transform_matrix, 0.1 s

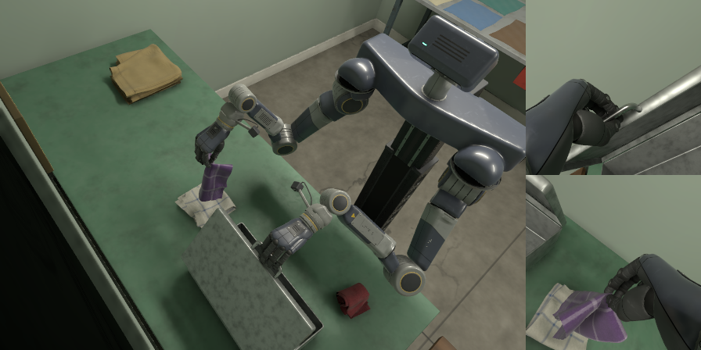R 509 -367 1062, 7 0 -100, 100 -1 7, 0, tips 14 47 122, 22 57 126, 4 56 124, -13 52 122, -27 54 110. L 591 3 1100, 56 -2 -83, -83 3 -56, 0, tips 15 -48 121, 22 -53 124, 4 -52 123, -13 -50 122, -27 -58 109. Base. Camera 935 265 2041, -44 -40 -80, -77 63 10
right matrix: 0.009 0.998 0.070 0.509 1.000 -0.009 -0.003 -0.367 -0.002 0.070 -0.998 1.062; gripper: 0.000; thumb: 0.014 0.047 0.122; index: 0.022 0.057 0.126; middle: 0.004 0.056 0.124; ring: -0.013 0.052 0.122; little: -0.027 0.054 0.110
left matrix: -0.039 -0.827 0.560 0.591 -0.999 0.032 -0.023 0.003 0.001 -0.561 -0.828 1.100; gripper: 0.000; thumb: 0.015 -0.048 0.121; index: 0.022 -0.053 0.124; middle: 0.004 -0.052 0.123; ring: -0.013 -0.050 0.122; little: -0.027 -0.058 0.109
base: 0.000 0.000 0.000

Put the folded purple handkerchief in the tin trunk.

right matrix: 0.010 0.997 0.070 0.509 1.000 -0.009 -0.005 -0.367 -0.004 0.070 -0.998 1.062; thumb: 0.018 0.068 0.111; index: 0.020 0.042 0.119; middle: 0.004 0.050 0.122
left matrix: -0.039 -0.833 0.552 0.598 -0.999 0.033 -0.022 0.003 0.000 -0.553 -0.833 1.105; thumb: 0.019 -0.067 0.111; index: 0.020 -0.040 0.119; middle: 0.005 -0.049 0.122; ring: -0.013 -0.051 0.122; little: -0.027 -0.055 0.109
